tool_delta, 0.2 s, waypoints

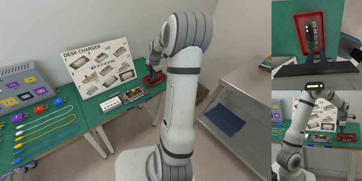R 116 529 608, 0 100 1, 58 1 -82, 19. Camera 1390, 0 74 67, 100 0 0

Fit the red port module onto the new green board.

R502500506
